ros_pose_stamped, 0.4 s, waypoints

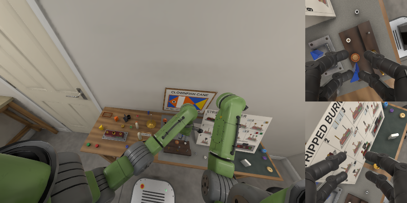R 462 -381 303, 20 -47 -86, -92 -40 0, 28, tips 18 -23 147, 18 22 146, -18 23 146, -18 -23 146. L 414 -167 168, -6 -15 -99, -92 39 0, 23, tips 18 19 147, 18 -19 147, -18 -11 145, -18 11 144. Base. Camera 108 11 831, 66 8 -74, 13 -99 0
right_pose: {position: {x: 0.4619, y: -0.3814, z: 0.3034}, orientation: {x: 0.808, y: -0.527, z: 0.219, w: 0.146}}
right_gripper: {position: 0.0281}
right_thumb: {thumb_x: 0.0184, thumb_y: -0.0225, thumb_z: 0.1468}
right_index: {index_x: 0.0184, index_y: 0.0215, index_z: 0.1462}
right_middle: {middle_x: -0.0184, middle_y: 0.0231, middle_z: 0.1465}
right_ring: {ring_x: -0.0184, ring_y: -0.0232, ring_z: 0.1462}
left_pose: {position: {x: 0.4141, y: -0.1672, z: 0.1678}, orientation: {x: 0.552, y: -0.830, z: 0.047, w: 0.068}}
left_gripper: {position: 0.0227}
left_thumb: {thumb_x: 0.0183, thumb_y: 0.0192, thumb_z: 0.1469}
left_index: {index_x: 0.0184, index_y: -0.0195, index_z: 0.1467}
left_middle: {middle_x: -0.0184, middle_y: -0.0113, middle_z: 0.1449}
left_ring: {ring_x: -0.0184, ring_y: 0.0110, ring_z: 0.1445}
base: {forward: 0.0000, left: 0.0000, turn_left: 0.000}

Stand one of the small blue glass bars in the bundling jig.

right_pose: {position: {x: 0.4653, y: -0.3855, z: 0.3007}, orientation: {x: 0.807, y: -0.529, z: 0.218, w: 0.148}}
right_gripper: {position: 0.0288}
right_thumb: {thumb_x: 0.0184, thumb_y: -0.0234, thumb_z: 0.1467}
right_index: {index_x: 0.0184, index_y: 0.0217, index_z: 0.1463}
right_ring: {ring_x: -0.0184, ring_y: -0.0231, ring_z: 0.1462}
left_pose: {position: {x: 0.4171, y: -0.1707, z: 0.1661}, orientation: {x: 0.551, y: -0.830, z: 0.045, w: 0.068}}
left_gripper: {position: 0.0229}
left_thumb: {thumb_x: 0.0183, thumb_y: 0.0199, thumb_z: 0.1469}
left_index: {index_x: 0.0184, index_y: -0.0196, index_z: 0.1466}
left_middle: {middle_x: -0.0184, middle_y: -0.0052, middle_z: 0.1427}
left_ring: {ring_x: -0.0184, ring_y: 0.0050, ring_z: 0.1423}
base: {forward: 0.0002, left: -0.0003, turn_left: 0.000}
